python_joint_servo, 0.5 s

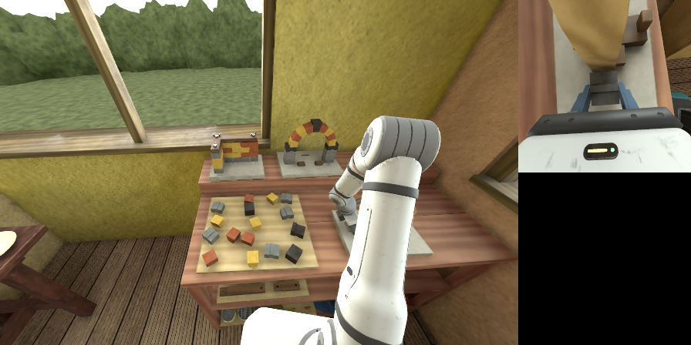R joints 10 36 118 -64 32 -52, 532 -186 70, 7 -49 -87, -99 -16 1, 48. Torso joints 531. Base. Head 8 39. Camera 9 161 753, 77 10 -63, 13 -99 0
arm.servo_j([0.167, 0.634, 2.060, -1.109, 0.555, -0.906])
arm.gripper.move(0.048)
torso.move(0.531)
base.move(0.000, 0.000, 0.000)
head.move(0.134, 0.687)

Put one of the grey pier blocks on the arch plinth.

arm.servo_j([0.172, 0.681, 2.058, -1.202, 0.535, -0.805])
arm.gripper.move(0.040)
